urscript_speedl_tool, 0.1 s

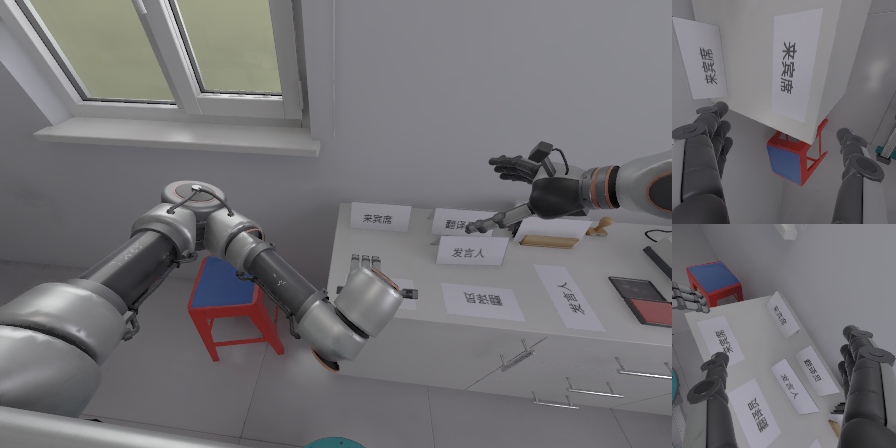R 302 314 386, -44 62 65, 52 -41 75, 126, tips 0 -75 145, 23 74 147, 0 74 147, -23 74 147. L 62 522 304, 6 83 55, -10 56 -83, 124, tips 0 72 145, 23 -70 147, 0 -70 147, -23 -70 147. Base. Camera 646, 0 71 70, 100 0 0

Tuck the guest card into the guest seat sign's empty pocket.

speedl(in_tool([0.000, 0.000, 0.000, 0.00, 0.00, 0.00]), a=5) # right
rq_move(0) # right
set_thumb([0.000, 0.000, 0.000]) # right
set_index([0.000, 0.000, 0.000]) # right
set_middle([0.000, 0.000, 0.000]) # right
set_ring([0.000, 0.000, 0.000]) # right
speedl(in_tool([-0.005, 0.071, 0.135, 0.00, 0.00, 0.00]), a=5) # left
rq_move(44) # left
set_thumb([0.000, 0.000, 0.000]) # left
set_index([0.000, 0.022, 0.002]) # left
set_middle([0.000, 0.022, 0.002]) # left
set_ring([0.000, 0.022, 0.002]) # left
set_base([0.000, 0.000, 0.00])
